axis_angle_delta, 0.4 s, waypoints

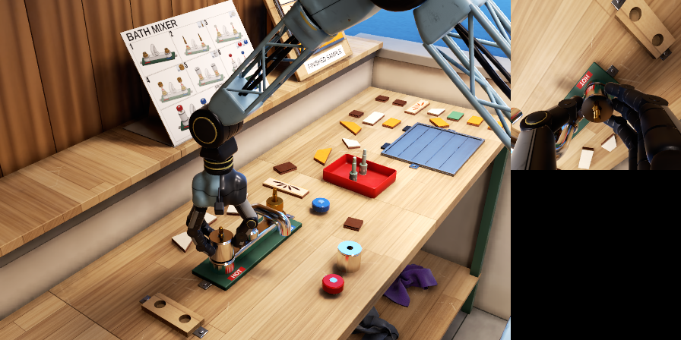R 759 37 90, 0 1 -100, 81 58 0, 46, tips 0 -33 176, 30 23 176, 0 36 178, -30 23 176. Camera 111 793 820, 52 -70 -49, -81 -59 -2

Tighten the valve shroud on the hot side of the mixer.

position: 0.2 0.0 0.0; rotation: 0.00 0.00 -1.00 47.7; gripper: 3.1; thumb: 0.0 1.4 -0.4; index: 0.0 0.0 0.0; middle: 0.0 -1.6 -0.3; ring: 0.0 -0.1 0.0
